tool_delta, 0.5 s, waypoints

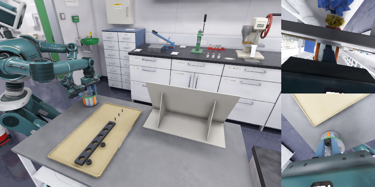R -323 492 895, 0 100 0, -60 0 -80, 21. L -402 568 945, 78 39 -50, 54 -1 84, 0. Base. Camera 592, -1 49 87, 100 2 0

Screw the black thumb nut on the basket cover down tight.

R501499501500500620490 L510499503501505500501 B500500500
